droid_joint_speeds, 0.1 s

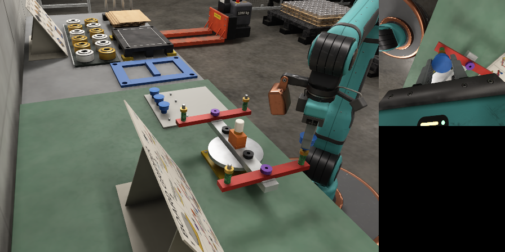R joints -32 -20 116 0 84 80, 390 209 169, 0 0 -100, 74 67 0, 40. Base. Camera 942 716 632, -34 -77 -54, -92 38 4

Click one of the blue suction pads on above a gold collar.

[0.00, 0.00, 0.00, 0.00, 0.00, 0.00, 0.72, 0.000, 0.000, 0.00]
